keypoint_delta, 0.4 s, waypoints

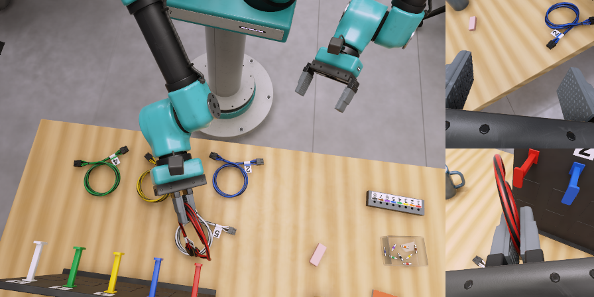R -67 643 81, 23 24 -94, -92 -26 -29, 6. L 228 679 355, -42 45 -79, -71 38 60, 94. Camera 868, 0 95 32, 100 0 0

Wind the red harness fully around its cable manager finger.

R486475487532533529545533522
